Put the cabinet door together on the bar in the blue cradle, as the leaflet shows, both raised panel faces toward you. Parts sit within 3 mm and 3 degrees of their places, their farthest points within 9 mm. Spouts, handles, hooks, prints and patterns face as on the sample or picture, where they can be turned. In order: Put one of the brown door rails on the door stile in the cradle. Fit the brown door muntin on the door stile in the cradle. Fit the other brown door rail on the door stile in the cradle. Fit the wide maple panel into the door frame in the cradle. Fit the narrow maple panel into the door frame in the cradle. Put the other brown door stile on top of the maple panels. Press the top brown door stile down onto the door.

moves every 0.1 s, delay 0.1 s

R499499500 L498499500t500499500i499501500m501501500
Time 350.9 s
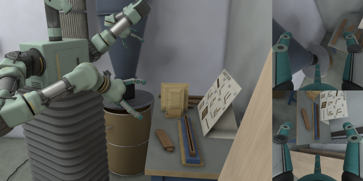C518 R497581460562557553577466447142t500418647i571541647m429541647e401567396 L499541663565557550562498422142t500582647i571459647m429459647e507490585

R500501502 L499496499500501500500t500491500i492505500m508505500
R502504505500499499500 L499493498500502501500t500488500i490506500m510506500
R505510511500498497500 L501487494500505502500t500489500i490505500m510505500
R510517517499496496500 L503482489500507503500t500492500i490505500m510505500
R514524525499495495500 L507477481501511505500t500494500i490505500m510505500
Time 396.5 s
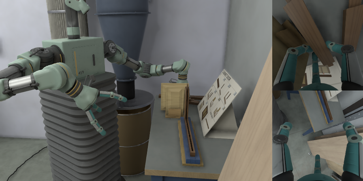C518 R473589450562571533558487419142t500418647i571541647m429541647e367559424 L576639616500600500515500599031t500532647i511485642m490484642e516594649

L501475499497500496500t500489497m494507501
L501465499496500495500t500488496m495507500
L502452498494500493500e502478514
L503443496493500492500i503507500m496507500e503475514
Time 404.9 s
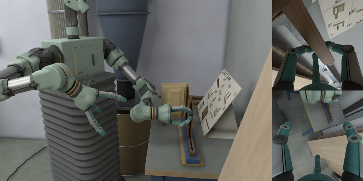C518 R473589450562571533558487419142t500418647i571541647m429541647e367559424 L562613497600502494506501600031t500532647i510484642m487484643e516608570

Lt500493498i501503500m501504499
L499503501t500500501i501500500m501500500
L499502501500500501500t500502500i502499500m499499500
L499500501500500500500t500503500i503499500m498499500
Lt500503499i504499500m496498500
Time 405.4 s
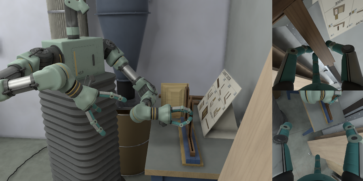C518 R473589450562571533558487419142t500418647i571541647m429541647e367559424 L562614497600503494506500600035t500535647i511483642m486483643e516609570

L498496502500500499500t500507500i514496503m488496502
Lt500514500i524493504m479493503
Lt500513500i525493504m477493503
L496498501t500507500i518495502m483495502
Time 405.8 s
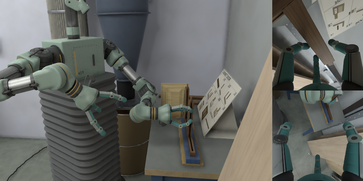C518 R473589450562571533558487419142t500418647i571541647m429541647e367559424 L562613497600502494506500600068t500547647i532477646m468477646e516609570

L492498501i510498501m490498501
L485496500500501500500
L480493499500502501500
L476484496500505503500e498500497
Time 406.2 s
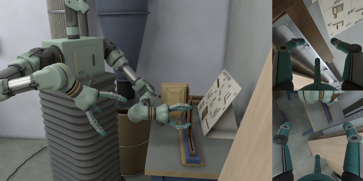C518 R473589450562571533558487419142t500418647i571541647m429541647e367559424 L557612497600502493507500600081t500549647i542475647m458476647e514610570

L477474493501507504500i501500500e503495497
L483460489502511506500e512486496
L489451487503514509500e518480496
L496443487504516511500m499500500e524472497
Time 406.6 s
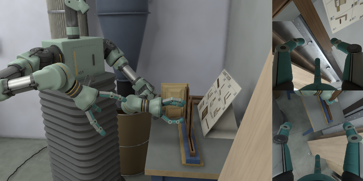C518 R473589450562571533558487419142t500418647i571541647m429541647e367559424 L551603494598508484516499599081t500549647i542476647m458476647e515609569

L500441489505518512500e527467498
L506442495505518513500e529464503
L510446503505518513500
L516453514506517514500
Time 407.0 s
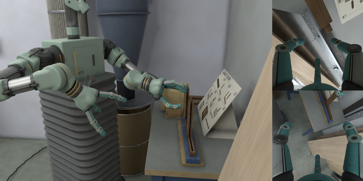C518 R473589450562571533558487419142t500418647i571541647m429541647e367559424 L551583489590525464538496593082t500549647i542476647m458476647e524599568

L520462524507516514500
L525473536507514515500
L528482545506512515500
L530490554505509514500
